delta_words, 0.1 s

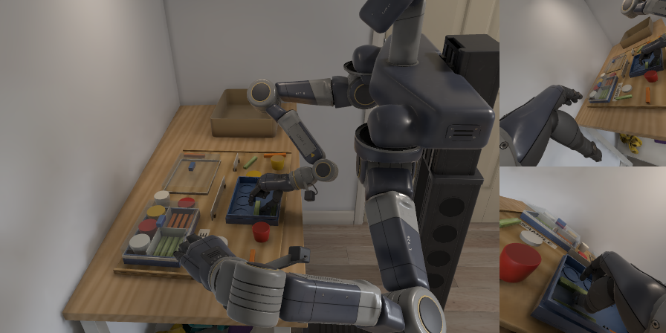R -19 748 980, -49 87 7, -86 -49 12, 13, tips 15 27 124, 15 67 126, 6 43 65, -10 41 58, -22 41 53. L -101 540 507, -21 91 35, 48 41 -78, 96, tips 15 12 123, 21 -106 124, 4 -106 125, -13 -107 122, -28 -104 102. Base. Camera 788, -3 52 85, 100 6 0

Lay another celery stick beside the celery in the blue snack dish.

R up 1 tipaway 0 open 2t500498500i500501500m500499506r500500504l501498505 L right 0 B500500500
